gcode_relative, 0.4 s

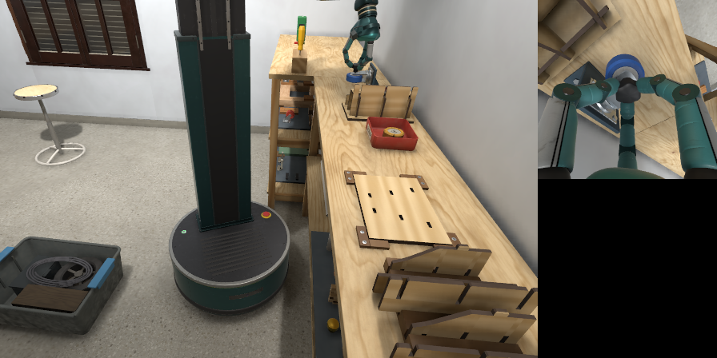R 0 497 952, -14 0 -99, -99 -4 14, 22, tips 0 -19 151, 18 10 151, -16 9 151. Base. Camera 1006 -196 1244, -78 28 -56, 33 95 3

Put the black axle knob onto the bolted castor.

G91 G1 X0.5 Y-1.5 Z-0.3 A-0.1 B0.0 C-48.8 S27.3
